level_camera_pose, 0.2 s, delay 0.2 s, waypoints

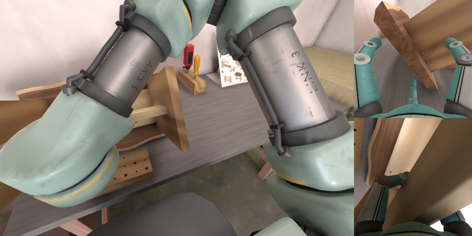R -188 238 276, -34 48 81, -18 -87 45, 0, tips 0 -13 146, 5 -3 144, -3 -3 146. L -434 302 310, 93 0 38, 32 -52 -79, 135, tips 0 76 146, 66 -38 147, -66 -38 147. Base. Head -22 41. Camera 1291, 0 65 76, 100 0 0
R453560319466548581482413545000t500500500i500500500m500500500 L391576328593500538532448421135t500500500i500500500m500500500 B500500500 E500500

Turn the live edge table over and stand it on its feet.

R454559318467550580481413546050t500534474i463485460m539482455 L399575329593499537532448421135m501500500 B501501500
